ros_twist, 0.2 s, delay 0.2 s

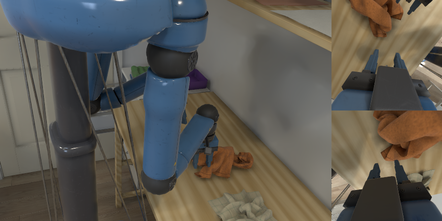R 341 -55 854, 4 -1 -100, 97 -24 4, 43. L 327 122 929, 17 -31 -94, -96 -25 -9, 46. Base. Camera -254 -819 1665, 41 75 -52, 90 -44 7

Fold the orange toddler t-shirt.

right_twist: {linear: {x: 0.004, y: 0.008, z: -0.081}, angular: {x: 0.00, y: 0.03, z: 0.00}}
right_gripper: {position: 0.043}
left_twist: {linear: {x: 0.000, y: 0.000, z: 0.000}, angular: {x: 0.00, y: 0.00, z: 0.00}}
left_gripper: {position: 0.046}
cmd_vel: {linear: {x: 0.000, y: 0.000}, angular: {z: 0.00}}
